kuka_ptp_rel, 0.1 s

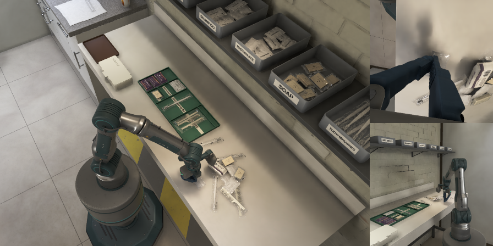R joints 45 8 116 2 55 45, 342 -307 20, 4 0 -100, 100 -2 4, 0. Torso joints 18. Base. Camera -61 -843 1422, 32 49 -81, 84 -55 0

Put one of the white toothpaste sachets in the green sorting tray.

PTP_REL {A1 -0.42, A2 1.30, A3 -1.58, A4 -0.02, A5 0.27, A6 0.44}
GRIP(0.4)
